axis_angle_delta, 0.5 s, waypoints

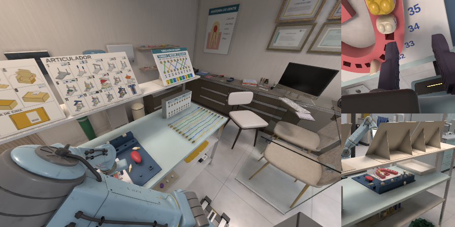R 430 131 100, 11 0 -99, -24 -97 -3, 35. Base. Camera 5 125 696, 61 -57 -56, -68 -73 0

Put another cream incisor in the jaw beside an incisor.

position: 4.1 -7.7 -4.3; rotation: 0.03 0.27 -0.96 21.2; gripper: 3.8
base: 0.0 0.0 0.0
